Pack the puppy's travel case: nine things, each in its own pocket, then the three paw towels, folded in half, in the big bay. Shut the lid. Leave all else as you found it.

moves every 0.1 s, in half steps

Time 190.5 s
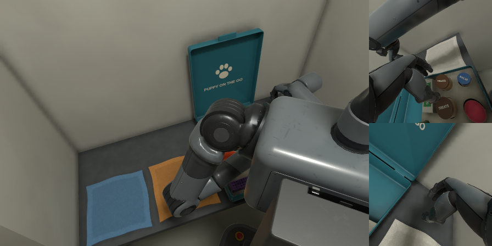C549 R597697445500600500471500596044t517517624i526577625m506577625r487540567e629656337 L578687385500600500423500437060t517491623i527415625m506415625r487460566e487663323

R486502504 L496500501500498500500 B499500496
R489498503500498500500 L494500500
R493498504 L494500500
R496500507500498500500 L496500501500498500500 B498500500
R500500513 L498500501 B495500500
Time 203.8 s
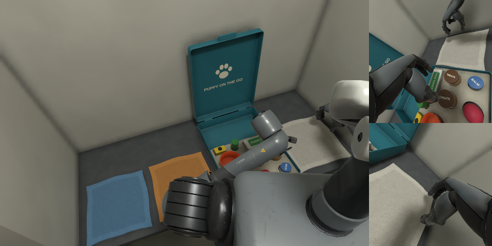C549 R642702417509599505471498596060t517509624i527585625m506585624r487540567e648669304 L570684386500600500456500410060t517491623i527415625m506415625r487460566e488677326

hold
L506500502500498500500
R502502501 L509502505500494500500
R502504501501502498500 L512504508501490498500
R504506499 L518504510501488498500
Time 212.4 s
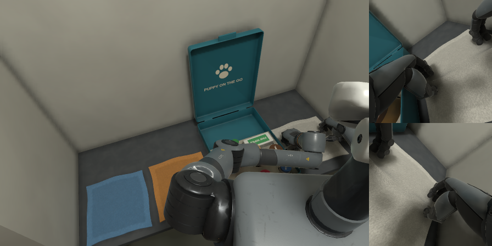C549 R650722415510599505474497596028t518530621i526576624m506573623r487540564e646671302 L607723402509599505527502404027t518470621i526428624m506425623r487460563e524654350

Rt500501500i499493499r500500498 Lt500497499r500500498
R501508496t499492502i500499500m500503501r500500501 Lt499509502i500497501m500500501r500500501
Rt499485502i500504500m500508502r500500504 Lt499517503i501491502m500494502r500500504
Rt499483502i500505500m500509502r500500505 Lt499518503i501489502m500492502r500500505
Rt499484501i501506500 Lt499516502i501490501m500492502
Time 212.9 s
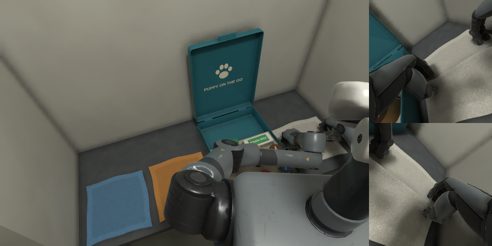C549 R650722415510599506474497596036t518524623i526575624m506576624r487540565e646671302 L607723402509599505526502404036t518478623i526425625m506426623r487460565e524654350

Rt499486501 Lt499513501i501493500m500492502
Rt499487501i500505501 Lt499511501m500492502
Rt499488501 L499506502t499510500
Rt500489500i500504501m500502500 Lm500492502
Rt500490500m500501500 Li500502500
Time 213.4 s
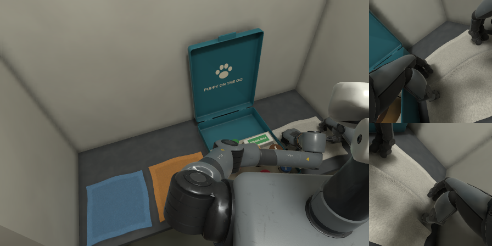C549 R650722415510599505474497596048t516514624i526578625m506579625r487540567e646671302 L607722402510599505526502404051t517488624i527418625m506423624r487460567e524654350

Rt500502500i500499500m500498500 Lt500497500i500505500m500499501
Rt501513499i500495499m500494499r500500498 Lt501489500i500504500m500503500r500500499
Rt502523497i499490499m500490498r500500497 Lt501479497i499508499m500508498r500500497
R502510501500498500500t502529494i499486498m500489497 L499508504t502471494i499511498m500513497
Rt502525494i499486498m500490498r500500497 L499508502t502474494i499512498m500515497r500500497
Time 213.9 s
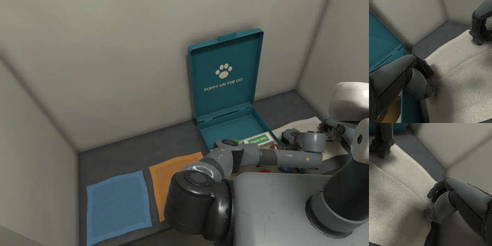C549 R650722415510599506473497596027t517529622i526574624m506570623r487540564e646671302 L607723402509599505526502404028t517472622i526427624m506427623r487460564e524654350

R501508498t501511497i499489498r500500497 Lt501487497r500500497
Rt500499502i499492499m500498501r500500497 Lt500500501i500503500m500507500r500500497
R504508493t499493504i500495500r500500497 L504506495t499507503i500500501r500500497
Rt499492503m500501501r500500497 Lt499508503m500503501r500500497
Rm500501501 Lt499507502i500499501
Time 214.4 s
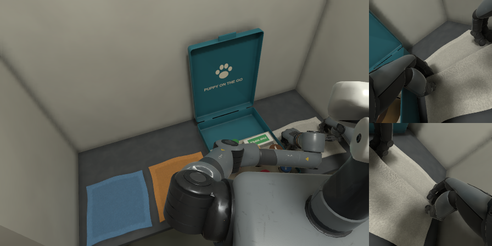C549 R650722416510599506473496596016t517535621i526570625m506565623r487540560e646671302 L606723403509599505527503404014t518464621i525434624m506434623r487460560e524654350

Rt500495501m500501501 Lt499505502m500502501
Rt500493502i500499500m500504501r500500503 Lt499508502i500497501m500498501r500500503
Rt500489502i500502500m500506501r500499506 Lt499511502i500495501m500494501r500501506
Rt499488502i500503500m500507501 Lt499512501i501494500m500493501
Rt499488501i500503500r500500505 L503506497t500512501i501495500m500493501r500500505
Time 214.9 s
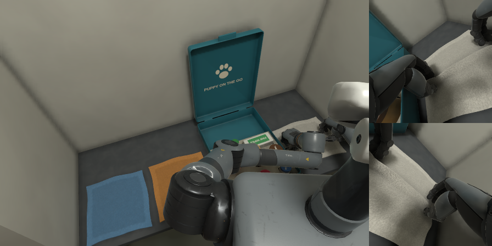C549 R650722416510599506473496596026t517528623i526571625m506571624r487539564e646671302 L606723402509599505527503404024t517471623i526430625m506432623r487461564e524654350

Rt499488501r500501503 Lt500512501i500495500m500493502r500499503
Rt500488501i500502500 Lt500511501m500493502
Rt500489501 Lt499510501m500493502
Rt500496501i500499500m500498500 Lt500500501i500499500m500498501
R502510499t500502500 L499508502t500491499i500504500m500502500r500500499
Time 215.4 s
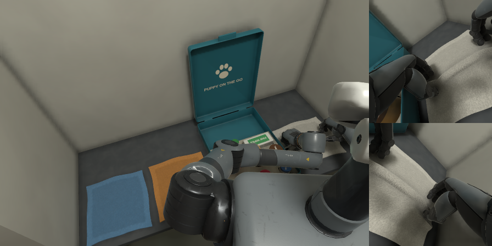C549 R650722415510599506473497596033t517523623i526572624m506572625r487540567e646671302 L607723402509599505527502404035t517479623i526426624m506429623r487460567e524654350

Rt501509499i500496500m500496499r500500498 Lt501482497i499508499m500506499r500500497
Rt501516497i499493499m500493498r500500497 Lt502476494i499511498m500510498
Rt502523494i499488498m500490497 Lt502477493i499511498m500512497r500500497
Rt502522493i499487497m500491497r500500497 Lt501488496r500500497
Rt502515495i499486497m500492498r500500497 Lt500495499r500500497
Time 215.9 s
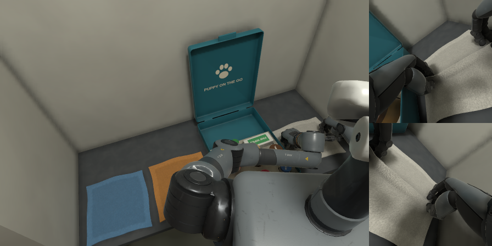C549 R650722416510599506473497596005t518544618i525568624m506562622r487540563e646671302 L606723403509599505527502404004t519457619i525437623m506436622r487460562e524654350

Rt500505499i499489498m500496500r500500497 Lt500500501i500502500m500505500r500500497
R506508493t501505499i499489498m500496499r500500497 L504506495t500498500i500504500m500506500r500500497
Rt500503499m500496499r500500497 Lt500499500
R504510495t500504499m500496499 Lt500494498i500506498m500508498r500499498
R504512495t500502500r500501498 Lr500499498
Rt501509497i499488497m500493498 Lt501489496i499509497m500510497
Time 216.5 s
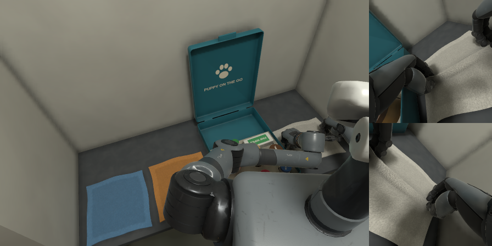C549 R650722416510599507473496596001t518544619i525564624m506559622r487541558e646671302 L606723403509599505527503404003t518457620i525438624m506437623r487459558e524654350

Ri499487497r500501499 Lt501488495m500511496r500499499
R504510495t501511495i499486496m500493497r500501499 Lt501487495i499510497
Rt502512495m500492497r500501499 Lm500511496r500499499
Ri499486495r500501499
Rt502512495 Li499511497m500512496
Rt502513494i499485495m500492497 L504506495
Lt501487495
Lt501486494i499512496
L504508495m500512496
R506510493
Lt501485493
L504508495
L504506495m500512495
hold
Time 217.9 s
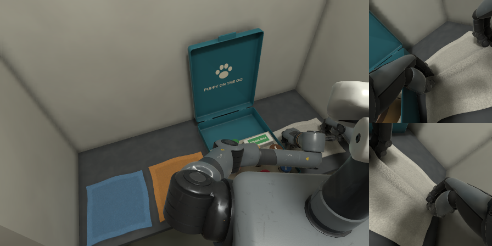C549 R650722416510599506473496596000t518546620i525562624m506556623r486543556e646671302 L606723403509599505527503404001t519456620i525438624m506439624r486458556e524654350

Rt502514494 L504508495
Lm500512495
Rm500492497
Ri499486496
hold
Ri499485495
R504510495t502515494m500491496 L504506495
R504506495 L504502495e499494504
R504500495t502515493i499485495 L504496495e497488510
R504494495t502515493 L503490497e496486513
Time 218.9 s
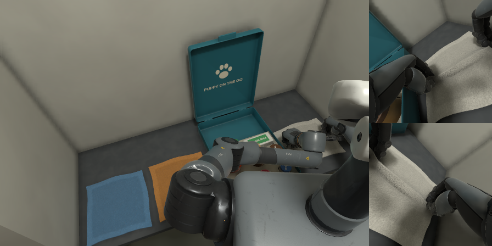C549 R650721416510599506473497596000t518546621i525560625m506555623r486543556e646671301 L607722402509599505526502404001t519457620i525438624m506441624r486458556e524652351

R503488497i499485495m500491496 L501482498i499513496m500511495e494488513
R500480500t502515493 L498476501e492490512
R499474502t503515493i499485494 L497472503
R499468502i499486495m500494497 L499468502t501484493
R500468500 L500468500
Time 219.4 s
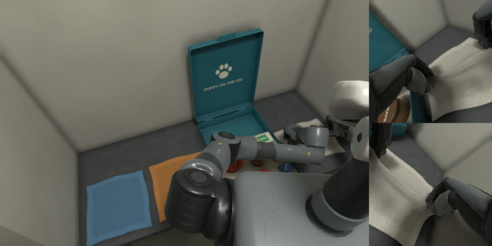C549 R650714415510599506473497596000t517549620i525559625m506551622r486543556e648670301 L607715402509599504526502404000t518457620i525438624m506442623r486458556e521650354

R499466502i499485495 L500468500
R499468502 L499468502
R499468502m500493497 L499468502
R498468499i499488495 L498468501
R498468501t502513494 L498468501
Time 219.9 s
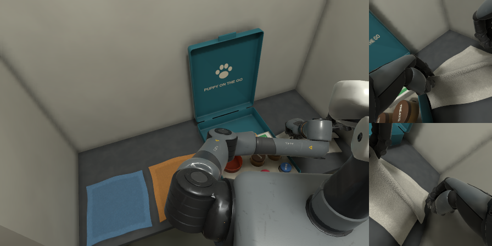C549 R650705416510599505473497596000t517550619i524556625m506551622r486543556e649668302 L606706402509599504527502404000t518457621i525438624m506442623r486458556e519648356

R499480502 L500480500
hold
Ri499487495 L500500500
R501502498 L500500500
Rt501505497i499492497m500498499r500501498
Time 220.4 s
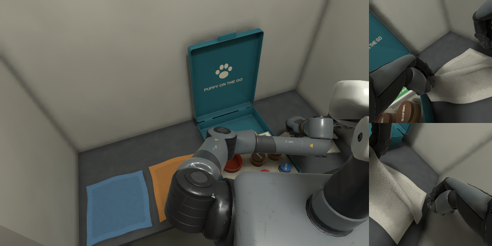C549 R650704416510599505473497596000t517550619i524557625m506551622r486543556e650668302 L606704402509599504527502404000t518457621i525438624m506442623r486458556e519647357

R501500498t500497501i500496499m500501501 L501500498
R500500500t499491502i500499500m500504502 L500500500
Rt498485503i500505501m500510503r500500501
R498500501499502502500t498468505i502521503m500523505r500498505 L500500500501500498500
Rt499455503i503534502m500539502r501496508 L498500499501500496500
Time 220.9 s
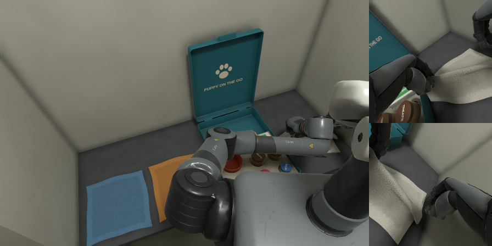C549 R650704416509599505474497596025t516528624i526570628m506567627r487542558e650668302 L606704402510599505527502404000t518457621i525438624m506442623r486458556e519647357

R496500499499504504500t500461500i503534499m500531500r500498507 L498500499502500494500
R496500501497504503500m500524497r500499506 L498500499502500494500
R498500501497504503500r500500505 L498500499502500494500
R498500501499504504500t501497500i500503499m500505499 L500500500502500494500
R496500499499504504500 L500500500502500494500
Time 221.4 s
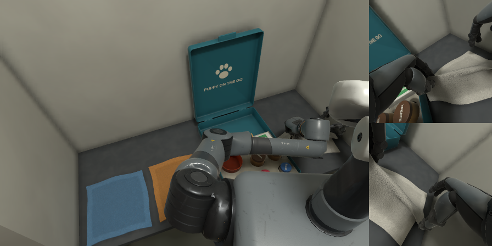C549 R649704416506600503477498597085t516496623i528597626m506597625r487540567e649668303 L606704402516599506527502404000t518457621i525438624m506442623r486458556e516648357

R496500499499504504500i500500499 L498500501502500494500
R496500501499504504500t500501500 L498500501502500494500
R498500501497504503500 L498500499502500494500
R498500501497504503500 L500500500502500494500
R496500501499504504500 L500500500502500494500
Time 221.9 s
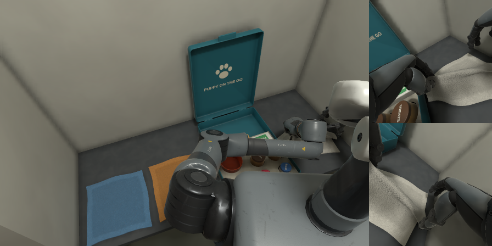C549 R648704416502600501481500598084t517497623i528597625m506597625r487540567e648668304 L606704402521597508527502404000t518457621i525438624m506442623r486458556e513649357

R496498501499502504500 L498500499502500494500
R498498499499502504500 L498500499502500494500
hold
R500502500499502502500 L500500500501500498500
hold
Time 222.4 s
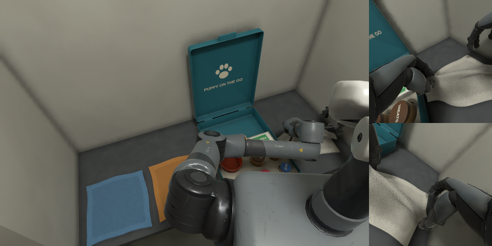C549 R647704416500600500483500599084t517497623i528597625m506597625r487540567e648669304 L606704402524597509527502404000t518457621i525438624m506442623r486458556e511650357

hold
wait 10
R498504499
R498508499
R498514499
R498518501
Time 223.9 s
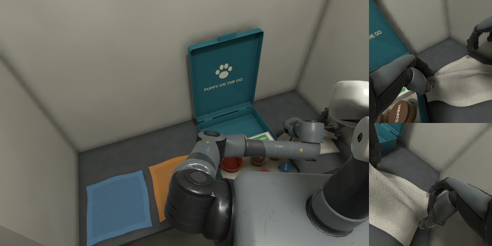C549 R647706416500600500483500599084t517497623i528597625m506597625r487540567e648669304 L606704402524597509527502404000t518457621i525438624m506442623r486458556e511650357

R498522501
R498522499
R498522499
R498520499
R500516500
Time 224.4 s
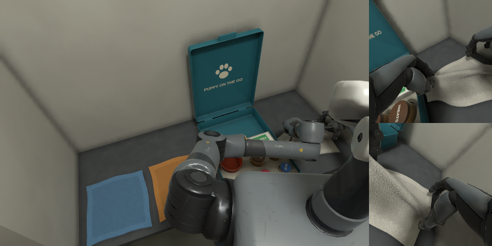C549 R647712416500600500483500599084t517497623i528597625m506597625r487540567e646670304 L606704402524597509527502404000t518457621i525438624m506442623r486458556e511650357

R500512500
hold
hold
hold
R498504499
R498508499
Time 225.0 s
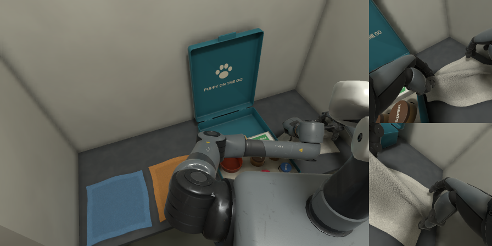C549 R646714416500600500483500599084t517497623i528597625m506597625r487540567e646670304 L606704402524597509527502404000t518457621i525438624m506442623r486458556e511650357

R498512499
R498514499
R497516497
R497518497
R496518499
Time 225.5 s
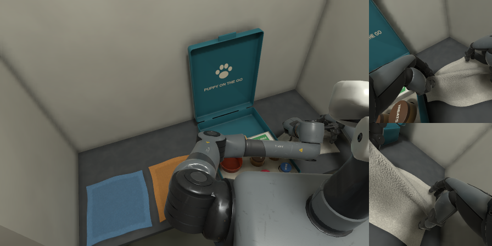C549 R646718416500600500483500599084t517497623i528597625m506597625r487540567e645671303 L606704402524597509527502404000t518457621i525438624m506442623r486458556e511650357

R496516499
R498512499502500499500
R498510499
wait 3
Rt500501500
Rt500508501i500496501m500497500r500500499
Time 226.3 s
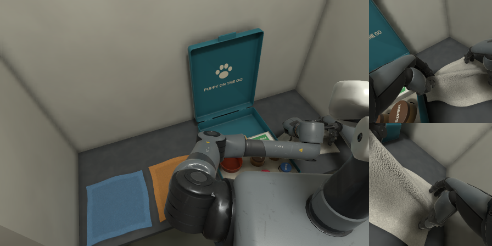C549 R645720416500600501483499599084t517497623i528597625m506597625r487540567e644672303 L606704402524597509527502404000t518457621i525438624m506442623r486458556e511650357

Rt500503500i500498500m500498500r500501500
Rt500506501i500497501m500498500
Rt501514501i500493501m500493500r500500498
Rt500501500i500501500m500499500r500499500
Rt500505500i500498500m500497500r500500499
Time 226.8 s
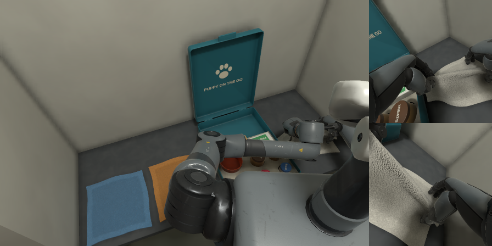C549 R645720416500600501483499599066t517509625i528591626m506592625r487540565e644672303 L606704402524597509527502404000t518457621i525438624m506442623r486458556e511650357

Rt500493499i500503499r500500501
Ri500499499
Ri500499499
Rt500505500i500499500m500497500
Rt500501500i500499500m500498500
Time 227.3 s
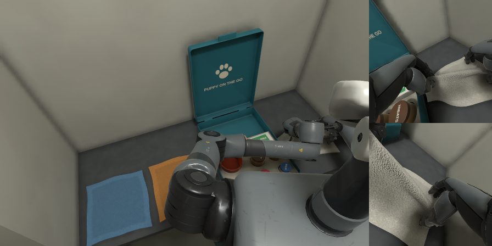C549 R645720416500600501483499599071t517504624i528592625m506590625r487540566e644672303 L606704402524597509527502404000t518457621i525438624m506442623r486458556e511650357

Rt500503500i500497500
Rt500512500i499491500m500493499r500500498
Rt500500499i500497500m500499500r500500501
Rr500500501
Rt500496500i500499500m500500501
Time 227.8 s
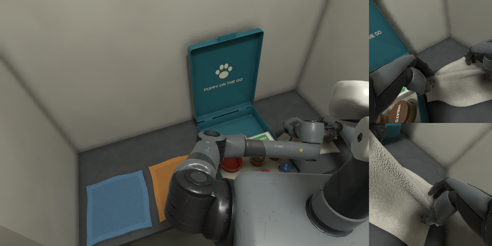C549 R645720416500600501483499599062t517508623i527587625m506587625r487540567e644672303 L606704402524597509527502404000t518457621i525438624m506442623r486458556e511650357

Ri500498500m500498500
Rt500504500i500495500m500495500
Rt500508500i500498500m500498499r500500499
Rt500501500m500498500r500500499
Rt500504500i500498500m500497500
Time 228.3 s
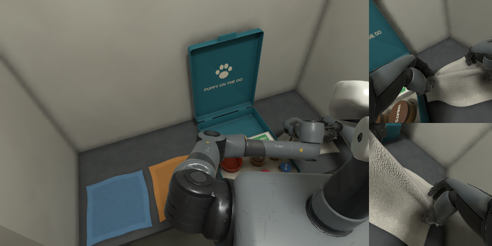C549 R645720416500600501483499599055t517512624i527583625m506583625r487540566e644672303 L606704402524597509527502404000t518457621i525438624m506442623r486458556e511650357

Rt500510499i500494499m500493499r500500498
Rt500502500i500496500m500497500r500500501
Rt500508499i500495500m500495499r500500499
Rt500496500i500501500m500501500r500500501
Rt500501500i500499500m500499500
Rt500506500i500496500m500497500r500500499
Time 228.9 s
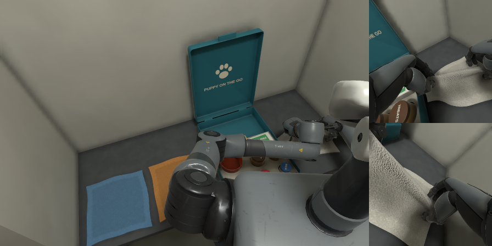C549 R645720416500600501483499599045t517517623i526578624m506578624r487540566e644672303 L606704402524597509527502404000t518457621i525438624m506442623r486458556e511650357

Rt500503500r500500501
Rt500502500i500499500m500499500
Rt501510498i500495499m500495499r500500499
Rt500501500i500499500m500499500r500500501
Rt500506499i500496500m500496500r500500499
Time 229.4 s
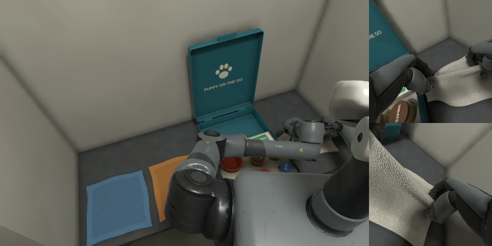C549 R645720416500600501483499599030t518526623i526572624m506573624r487540566e644672303 L606704402524597509527502404000t518457621i525438624m506442623r486458556e511650357

Rt499497501i500500501m500500501r500500501
Rt500503500i500498500m500499500
Rt501512498i499493499m500494499r500500498
Rt502523493i499488497m500489496r500500497
Rt502522493i499488497m500488497
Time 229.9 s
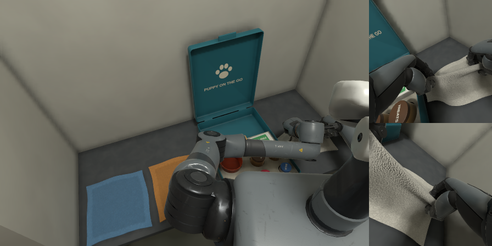C549 R645720416500600501483499599007t518540619i525563623m506564622r487540564e644672303 L606704402524597509527502404000t518457621i525438624m506442623r486458556e511650357

Rt501514495i499492498m500492498r500500497
Rt500503500i500497500m500497500r500500497
Rt500499501i500498500m500500501
Rt499497502i500499500r500500497
Rt499496502i500499500m500500501
Rt499495502i500500501m500501501r500501498
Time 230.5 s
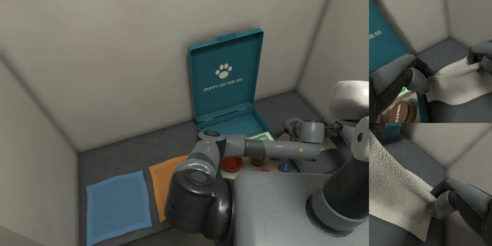C549 R645720416500600501483499599006t518539621i525562623m506562623r487540559e644672303 L606704402524597509527502404000t518457621i525438624m506442623r486458556e511650357

hold
Rt500497501r500501501
Rt500497501r500500502
Rr500500503
Rr500499503
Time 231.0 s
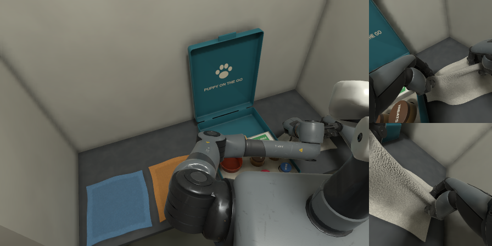C549 R645720416500600501483499599012t517534623i525562624m506563624r487541561e644672303 L606704402524597509527502404000t518457621i525438624m506442623r486458556e511650357

Rt500502500i500499500m500499500r500500503
Rt501510497i500495499m500495499r500500501
Rt502518493i499491497m500491497r500501498
Rt502519493i499490497m500491497
Rm500493497r500500497
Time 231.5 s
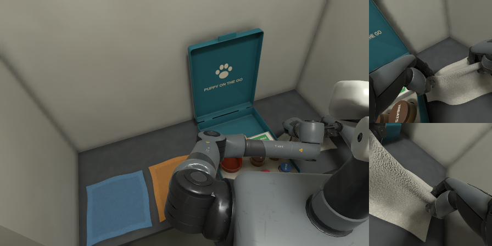C549 R645720416500600501483499599002t517540622i525559624m506558623r487542561e644672303 L606704402524597509527502404000t518457621i525438624m506442623r486458556e511650357

Rr500500497
Rt502517493i499490496m500493497
Rr500501498
Rr500501498
Ri499490497
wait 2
Ri499489496m500492497
hold
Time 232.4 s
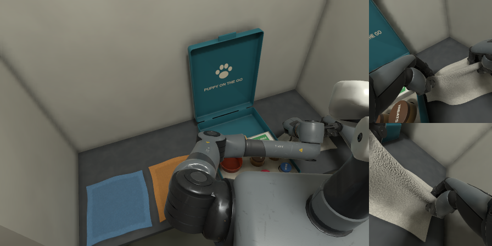C549 R645720416500600501483499599002t517540622i525559624m506558623r486542557e644672303 L606704402524597509527502404000t518457621i525438624m506442623r486458556e511650357

R501496498t502518493
R501492498500498500500
R502490501 L500498500499500502500
R502488501
R502484501500498500500m500492496 L500498500499500502500
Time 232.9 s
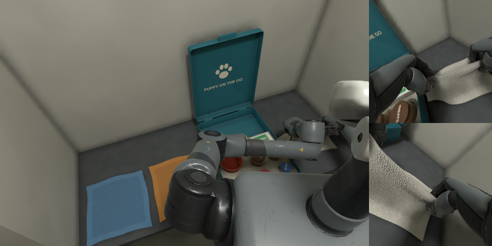C549 R646718415500600501482499598001t517541622i525559624m506558623r486542557e645671303 L606704402524597508526502404000t518457621i525438624m506442623r486458556e512650357

R502480499500496500500 L500500500499500502500
R502478501 L500498500499500504500
R502480499499498502500
R504480499499496502500 L500498500499500502500
R504478501 L500498500499500502500
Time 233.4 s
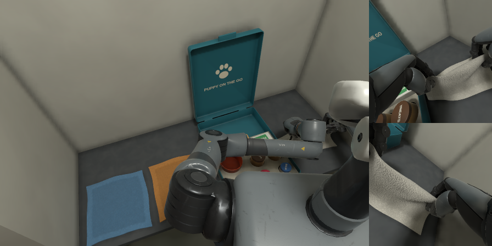C549 R646712415500600501479499598001t517541622i525559624m506558623r486542557e647670303 L606704402521597508527502404000t518457621i525438624m506442623r486458556e513650357

R502478501500498500500 L500498500499500504500
R502480499500496500500
R502480499 L500498500499500502500
R502480499500498500500 L500498500499500504500
R502480499498498499500
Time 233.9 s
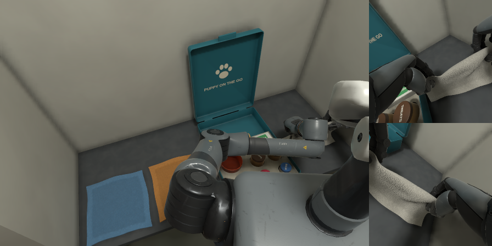C549 R647707415500600501476499597001t517541622i525559624m506558623r486542557e649669303 L606703402518598507526502404000t518457621i525438624m506442623r486458556e514649357

R502482501500496500500 L502498501499500502500
R502484501 L502498501499500502500
R502488501 L500498500499500502500
R502490501
R502494501
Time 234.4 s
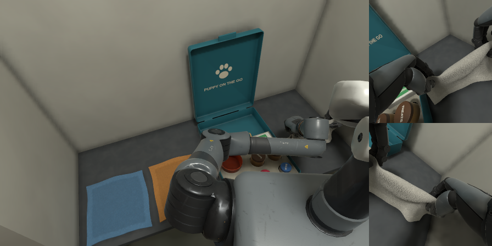C549 R648703415500600501475499597001t517541622i525559624m506558623r486542557e650668304 L606703402517598506526502404000t518457621i525438624m506442623r486458556e515648357

R500496500
hold
hold
hold
R500498500500498500500 L500496500499500502500
R500494500 L500492500
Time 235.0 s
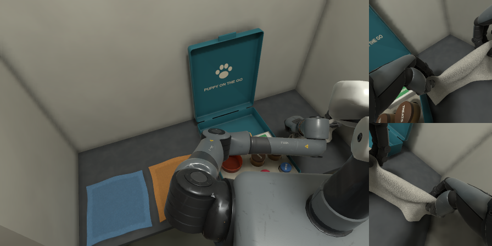C549 R647703415500600501474499597001t517541622i525559624m506558623r486542557e650667304 L606702403516599506526502404000t518457621i525438624m506442623r486458556e515648357

R502488501 L500488500
R500484500 L498484499
R499482502 L498480499499498502500
R499478502500498500500 L498478499499498504500
R499476502 L498474499499500504500e502484509
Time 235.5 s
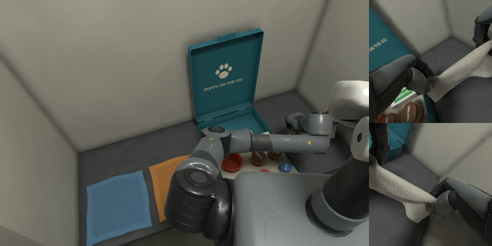C549 R648698416500600501473499596001t517541622i525559624m506558623r486542557e651666305 L606697402514599506527501404000t518457621i525438624m506442623r486458556e515647358

R499474502498498499500 L498470499
R499472502498498499500 L496468501499498504500
R497472503500498500500 L493470502
R495472503500498500500 L493470502
R493474502500498500500 L491470502498498501500
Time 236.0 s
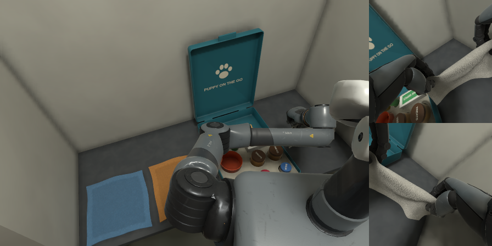C549 R647690416500600501472500596001t517541622i525559624m506558623r486542557e653664307 L604689403512599505528501404000t518457621i525438624m506442623r486458556e515644360

R491474502498498501500 L489470501497498503500
R491474503498498501500 L489472501499498504500
R493476504500498500500 L491474502499498502500
R493478504500498500500 L491476502498498501500
R493482502500498500500 L493480502498498501500
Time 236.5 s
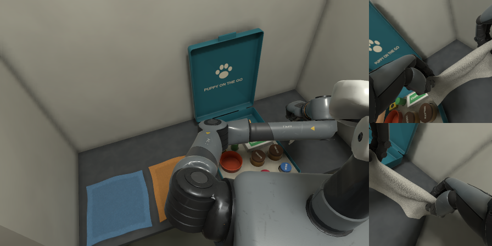C549 R644684417500600500470500595001t517541622i525559624m506558623r486542557e653662309 L602682403510599503530500405000t518457621i525439624m506442623r486458556e514642361

R496486501 L494484500499498502500
R498488501500498500500 L496488501
R498490501 L498490501e498490506
hold
hold
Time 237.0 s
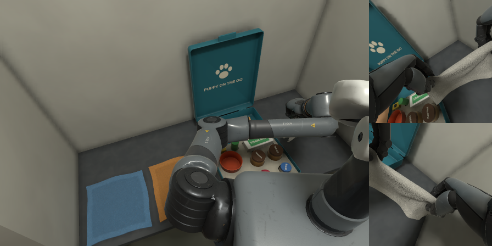C549 R644682417500600500469500595001t517541622i525559624m506558623r486542557e654662310 L601679403510599503531500405000t518457621i525439624m506442623r486458556e513640363

hold
hold
hold
L498500499
hold
hold
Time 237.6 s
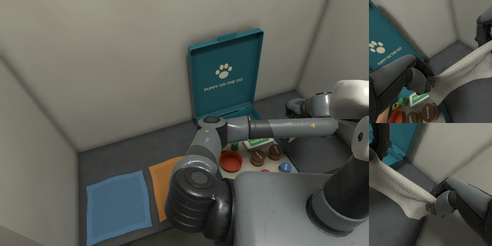C549 R644682417500600500469500595001t517541622i525559624m506558623r486542557e654662310 L601679403510599503531500405000t518457621i525439624m506442623r486458556e513640362

hold
hold
hold
hold
hold
